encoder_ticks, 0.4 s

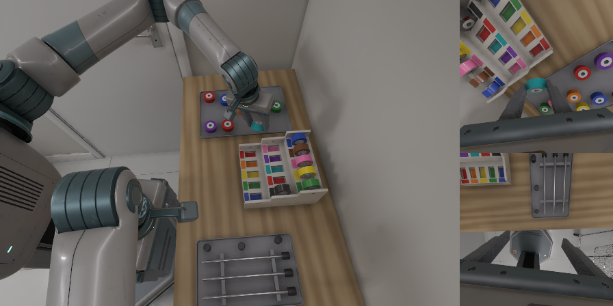R joints 98 17 -79 119 -77 98 -77, 442 -5 1061, 0 0 -100, 0 -100 0, 128. L joints 98 59 -103 109 76 -80 -57, 627 393 936, 24 13 -96, -92 34 -18, 48. Torso joints 689. Base. Camera 600 -58 1556, -8 47 -88, 99 11 -3
3162,2246,1149,3403,1173,3162,1176,128,3160,2716,874,3285,2909,1143,1398,48,689,0,0,2048

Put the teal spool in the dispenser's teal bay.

3162,2246,1149,3404,1173,3162,1177,128,3125,2671,955,3143,3113,1202,1395,45,689,0,0,2048
